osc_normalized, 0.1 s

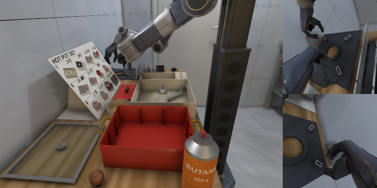R 582 -401 75, 15 -15 -98, 73 69 0, 29, tips 15 25 124, 24 69 126, 6 69 125, -10 40 66, -22 39 59. L 436 -248 74, 0 1 -100, -69 73 0, 30, tips 15 -16 124, 15 -78 125, 6 -43 74, -10 -40 66, -21 -39 60. Base. Camera 210 845 399, 11 -89 -43, -99 -10 -5

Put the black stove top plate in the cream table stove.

[-0.001, 0.001, -0.018, 0.000, 0.000, 0.000, 0.39, 0.000, 0.000, 0.000, 0.000, 0.000, 0.000, 0.000, 0.000, 0.000, 0.000, 0.000, 0.000, 0.000, 0.000, 0.000, 0.000, 0.001, -0.019, 0.000, 0.000, 0.000, 0.37, 0.000, 0.000, 0.000, 0.000, 0.000, 0.000, 0.000, 0.000, 0.000, 0.000, 0.000, 0.000, 0.000, 0.000, 0.000, 0.000, 0.000, 0.000]
